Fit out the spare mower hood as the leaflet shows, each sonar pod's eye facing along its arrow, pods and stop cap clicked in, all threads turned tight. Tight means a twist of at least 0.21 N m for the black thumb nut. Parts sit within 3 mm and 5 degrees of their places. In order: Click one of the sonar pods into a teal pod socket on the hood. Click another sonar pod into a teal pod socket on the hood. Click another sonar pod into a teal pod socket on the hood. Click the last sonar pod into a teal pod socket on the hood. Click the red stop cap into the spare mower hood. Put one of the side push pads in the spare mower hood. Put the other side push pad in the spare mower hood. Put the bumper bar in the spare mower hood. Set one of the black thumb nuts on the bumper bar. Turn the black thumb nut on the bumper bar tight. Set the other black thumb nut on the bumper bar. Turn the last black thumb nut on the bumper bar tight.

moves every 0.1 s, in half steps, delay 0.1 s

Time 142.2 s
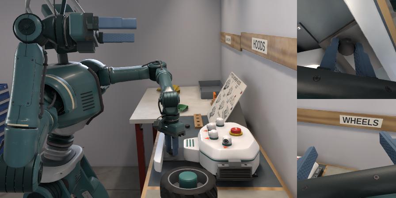C514 R493501410599507509511475404110e426570388 L517621510501600500449500586028e508550583

L500500500498608500500
L500500500498610500500
L500500500498610500500
L500502500496608502500
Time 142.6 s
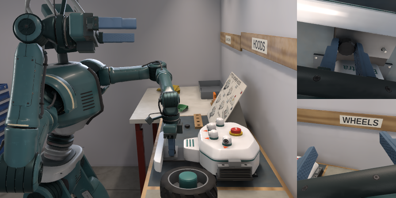C514 R493501410599507509511475404110e427570388 L517621510501600501528499596028e508550583

L500502500496606502500
L500500500498592500500
L500500500498570500500
L500500500498540502500
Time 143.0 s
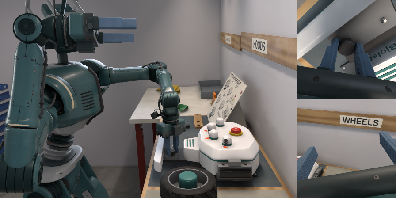C514 R493501410599507509511475404110e427570388 L517621510501600501588499548028e508551583

hold
hold
hold
L500500500498500502510
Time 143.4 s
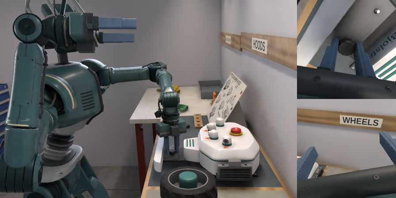C514 R493501410599507509511475404110e427570388 L517621510501600501595499532028e508551583

L500500500498500502509e500496500
Le500496500
hold
L498502500500474500500
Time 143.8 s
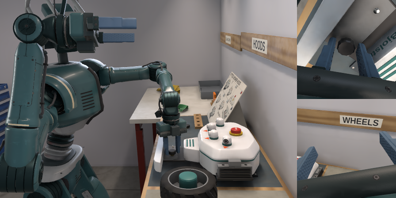C514 R493501410599507509511475404110e427570388 L517621510500600500595500532037e508550583

L500500500500430500500
L500500500502402500500
L500500500502394500500
L500500500502392500500
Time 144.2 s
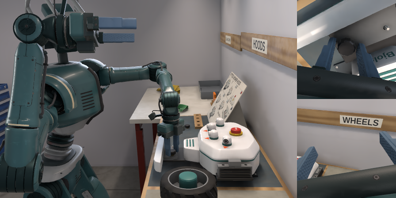C514 R493501410599507509511475404110e427570388 L517621510500600500564500577037e508551583

L500500500500392500500e500492498
L500500500500392500500
L498500500502392500500
L500500500502390500500
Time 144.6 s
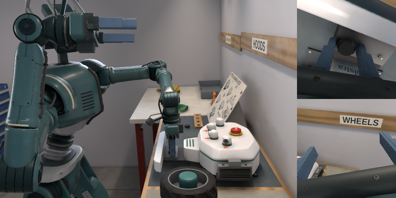C514 R493501410599507509511475404110e427570388 L517621510500600500486500599037e508550583

L500500500500392500500
L500500500500392500500
L500500500500392500500
L500500500502392500500e500492498
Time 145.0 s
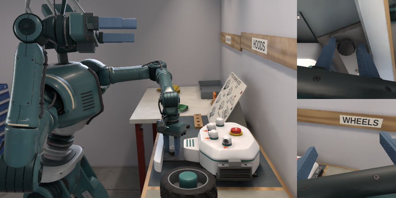C514 R493501410599507509511475404110e427570388 L517621510500600500418500557037e508550583

L500500500502392500500
L500498500500392500500
L500500500500390500500
L500500500502392500500
